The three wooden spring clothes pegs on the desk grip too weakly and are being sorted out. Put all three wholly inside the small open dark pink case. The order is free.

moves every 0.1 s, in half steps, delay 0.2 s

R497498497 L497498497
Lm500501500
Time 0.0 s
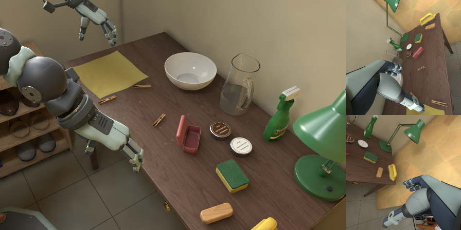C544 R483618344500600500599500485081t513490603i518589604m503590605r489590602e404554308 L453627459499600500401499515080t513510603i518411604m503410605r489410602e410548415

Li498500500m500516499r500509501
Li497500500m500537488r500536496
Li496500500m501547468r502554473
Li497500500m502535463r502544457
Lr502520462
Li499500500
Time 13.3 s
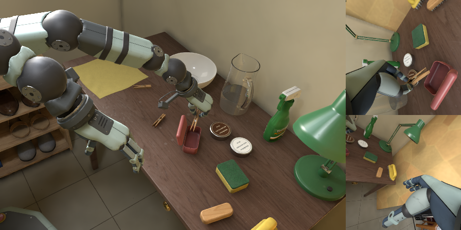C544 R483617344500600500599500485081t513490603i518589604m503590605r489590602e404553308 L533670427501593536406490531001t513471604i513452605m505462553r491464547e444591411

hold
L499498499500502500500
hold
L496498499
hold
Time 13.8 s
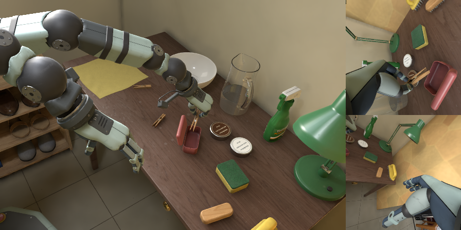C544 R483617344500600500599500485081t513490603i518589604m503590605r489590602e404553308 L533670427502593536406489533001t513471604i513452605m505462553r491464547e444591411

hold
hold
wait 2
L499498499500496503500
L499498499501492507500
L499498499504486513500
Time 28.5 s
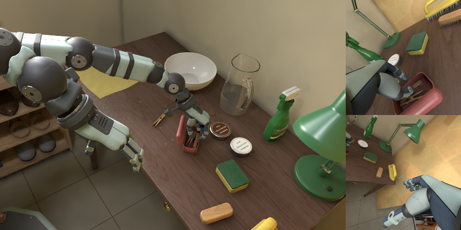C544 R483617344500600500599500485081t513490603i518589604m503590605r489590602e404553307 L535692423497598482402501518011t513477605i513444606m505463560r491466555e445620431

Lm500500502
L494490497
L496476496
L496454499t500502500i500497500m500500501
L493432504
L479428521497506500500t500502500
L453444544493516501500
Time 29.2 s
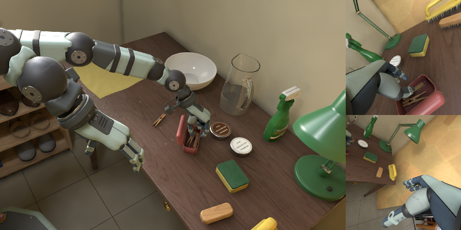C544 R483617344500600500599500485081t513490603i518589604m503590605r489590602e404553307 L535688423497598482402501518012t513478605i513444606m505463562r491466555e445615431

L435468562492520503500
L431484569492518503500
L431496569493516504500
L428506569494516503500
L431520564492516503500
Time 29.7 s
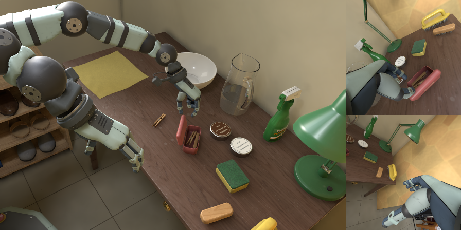C544 R482617344500600500599500485081t513490603i518589604m503590605r489590602e404553308 L524675436494597478404501529015t513480605i513442606m505463562r491466555e440600443

L439538558490520504500
L453554547493520504500
L472560528494516503500
L484558513494512503500
L489548508497508503500e494578489
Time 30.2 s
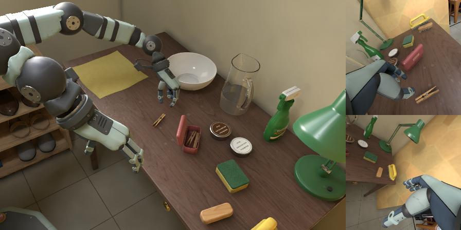C544 R482617344500600500599500485081t513490603i518589604m503590605r489590602e404554307 L507683453486595472411500545015t513480605i513441606m505463562r491466555e433612457

L492534500499504501500
L494516494
L496504496500502500500
hold
L496496496
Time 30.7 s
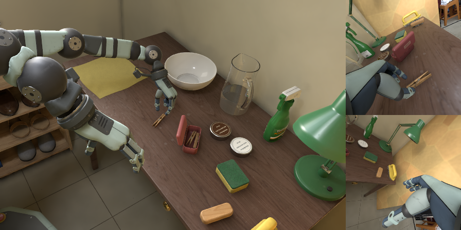C544 R483617344500600500599500485081t513490603i518589604m503590605r489590602e404553307 L505695455483594470414500551015t513480605i513441606m505463562r491466555e431629456

hold
L494504492500498500500
L494516489
L494518492
L496514496t500498500i500502500
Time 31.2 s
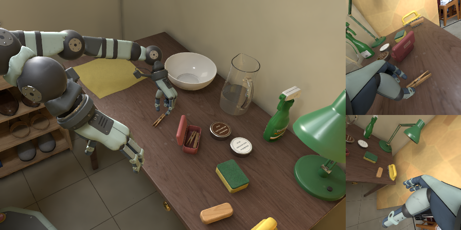C544 R483617344500600500599500485081t513490603i518589604m503590605r489590602e404553307 L506696455482594470414500552015t513480605i513441606m505463562r491466555e431630455

L496512496
L496510496
L496504496
L494500497
hold
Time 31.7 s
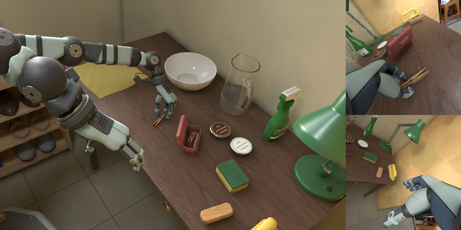C544 R483617344500600500599500485081t513490603i518589604m503590605r489590602e404553307 L506701454482594470414500551012t513478605i513443606m505463562r491466555e432634453

hold
L496498496t499499500i499502500
L494496494t499495500i500506500
Li500506500
L494496497t500494500i501507500
Lt500494500i501507500
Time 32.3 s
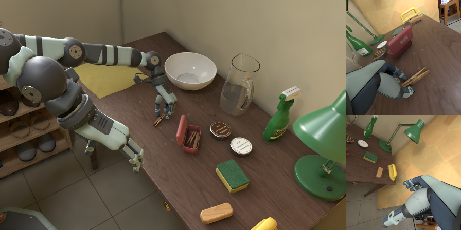C544 R483617344500600500599500485081t513490603i518589604m503590605r489590602e404553307 L505701454482594470414500551010t513477605i513445606m505463562r491466555e432634453

L494494497t500494500i501507500
L496484496t500496498i501505498
L499470496501498499500t501491496i502510495m500500498r500500499
L503454492504496496500t501489496i502511495m500500497r500500497e503456517
L503444486507494496500t501493498i501506498e507434513
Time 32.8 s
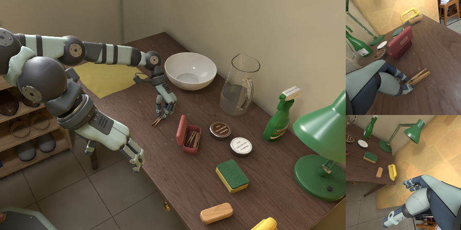C544 R483617344500600500599500485081t513490603i518589604m503590605r489590602e404553307 L506700454482594470414500551002t513472605i513451607m505463562r491466555e432633454

L506436480507492496500t501493498m500500497e514400506
L507430479508488494500t501492498i501508498r500500498
L511424477511486494500t501493498i500507498m500500497r500500498
L527424467517484494500i501508497r500500498
L544432456520482494500t501491497i501509496m500500497r500500498
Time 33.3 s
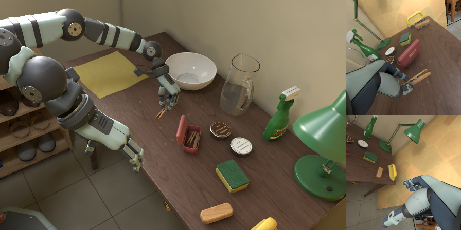C544 R483617344500600500599500485081t513490603i518589604m503590605r489590602e404554307 L509685451488596475411501545002t513472604i514452606m505463558r491466552e434610456

L558456445518482493500t501492498i501507497r500499498
L566480436518484493500t501493498i501506498m500500498
L568498435518484496500t501492498i501507498r500499499
L562504441516486496500
L544506456513488496500t502491497i502509497r500499499
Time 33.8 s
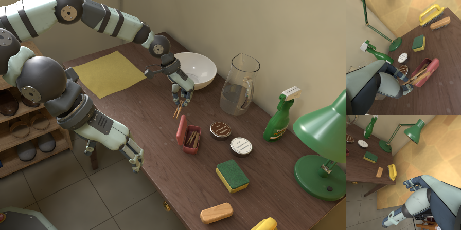C544 R482617344500600500599500485081t513490603i518589604m503590605r489590602e404554307 L522672439497599490405500530002t513472604i513452605m505463555r491465549e439592440

L525504472508492497500t501493498i501508498m500500499
L510500484t501494498i501507498
hold
L496498499501500499500m500500501r500500501
hold
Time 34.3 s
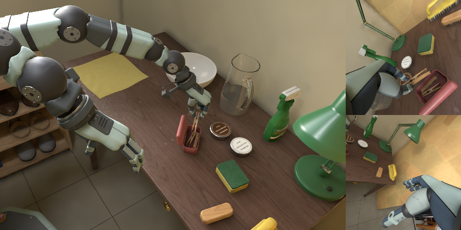C544 R483617344500600500599500485081t513490603i518589604m503590605r489590602e403554308 L534674430500600499402500522002t513472604i513451606m505463554r491464548e444597429

hold
hold
hold
L497498500
L499498501
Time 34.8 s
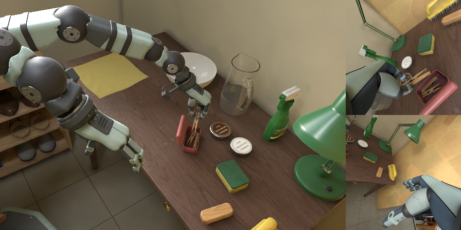C544 R483617344500600500599500485081t513490603i518589604m503590605r489590602e403554307 L534674429500600500402500522002t513472604i513452606m505463555r491464549e444597428

hold
L497498497
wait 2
L497510497503502500500
L497524494506504503500
L499538493510504504500
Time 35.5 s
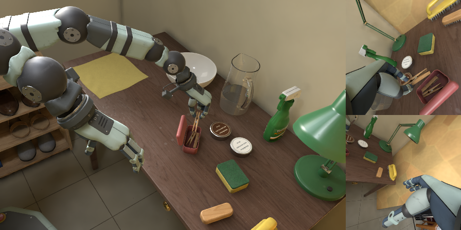C544 R483617344500600500599500485081t513490603i518589604m503590605r489590602e403554308 L534674430500600500402500522002t513472604i513452606m505463555r491464549e444598429

L499546493513506504500
L494544494
L493532496
L492526500
L492526500t501495499i501505498
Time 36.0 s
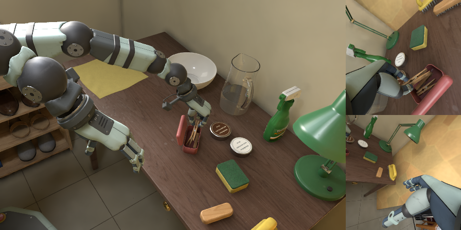C544 R483618344500600500599500485081t513490603i518589604m503590605r489590602e404554308 L534684429497600507404495526002t513472604i513452606m505463555r491464549e446607426

L493522499t500498500i500502500
L493518499t500501500i500499500
L493508499501500501500
Lt500501500i500499500
Lt500501500i500499500
